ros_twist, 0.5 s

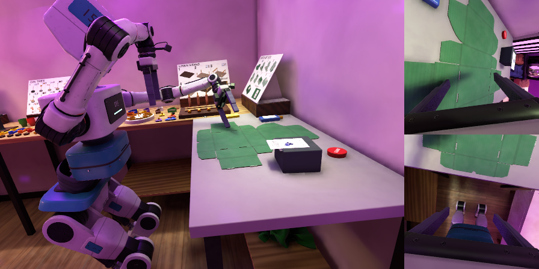R 304 21 1040, 0 0 -100, 0 -100 0, 128. L 641 145 888, 20 -70 -68, 22 -65 73, 128. Base. Camera 466 -877 1170, 2 95 -32, 99 -5 -10

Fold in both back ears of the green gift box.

right_twist: {linear: {x: 0.000, y: 0.000, z: 0.000}, angular: {x: 0.00, y: 0.00, z: 0.00}}
right_gripper: {position: 0.128}
left_twist: {linear: {x: 0.074, y: 0.033, z: 0.024}, angular: {x: 0.97, y: -0.32, z: -0.24}}
left_gripper: {position: 0.128}
cmd_vel: {linear: {x: 0.000, y: 0.000}, angular: {z: 0.000}}
